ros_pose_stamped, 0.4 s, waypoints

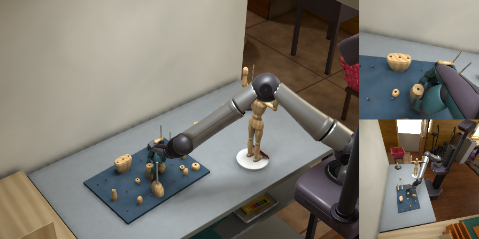R 611 437 63, 12 36 -93, 95 -32 0, 13, tips 15 27 124, 16 67 125, 6 44 71, -9 40 63, -21 39 57. Base. Camera -703 1328 1517, 62 -49 -61, -62 -79 0
pose: {position: {x: 0.6110, y: 0.4373, z: 0.0634}, orientation: {x: -0.797, y: -0.573, z: -0.156, w: 0.114}}
gripper: {position: 0.0127}
thumb: {thumb_x: 0.0154, thumb_y: 0.0273, thumb_z: 0.1238}
index: {index_x: 0.0155, index_y: 0.0665, index_z: 0.1250}
middle: {middle_x: 0.0063, middle_y: 0.0436, middle_z: 0.0709}
ring: {ring_x: -0.0094, ring_y: 0.0402, ring_z: 0.0633}
little: {little_x: -0.0207, little_y: 0.0391, little_z: 0.0571}
base: {forward: 0.0000, left: 0.0000, turn_left: 0.000}

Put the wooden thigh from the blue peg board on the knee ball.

pose: {position: {x: 0.6111, y: 0.4364, z: 0.0812}, orientation: {x: -0.797, y: -0.573, z: -0.156, w: 0.114}}
gripper: {position: 0.0000}
thumb: {thumb_x: 0.0163, thumb_y: 0.0405, thumb_z: 0.1201}
index: {index_x: 0.0171, index_y: 0.0545, index_z: 0.1216}
middle: {middle_x: 0.0063, middle_y: 0.0436, middle_z: 0.0669}
ring: {ring_x: -0.0096, ring_y: 0.0403, ring_z: 0.0586}
little: {little_x: -0.0207, little_y: 0.0399, little_z: 0.0536}
base: {forward: 0.0002, left: 0.0000, turn_left: 0.000}
